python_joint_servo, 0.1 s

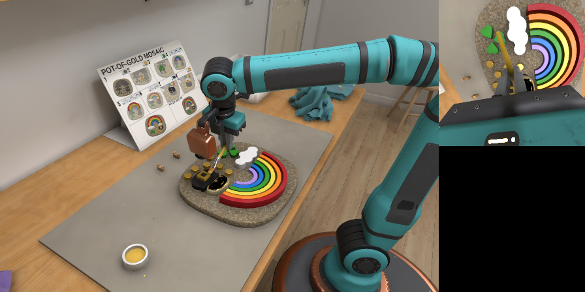R joints -40 -12 113 -11 84 -64, 434 256 125, 6 -21 -98, -96 -27 0, 10. Camera -124 783 645, 61 -55 -57, -65 -76 2
arm.servo_j([-0.699, -0.207, 1.980, -0.199, 1.460, -1.111])
arm.gripper.move(0.010)

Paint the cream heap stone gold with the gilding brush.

arm.servo_j([-0.699, -0.207, 1.980, -0.203, 1.459, -1.111])
arm.gripper.move(0.006)
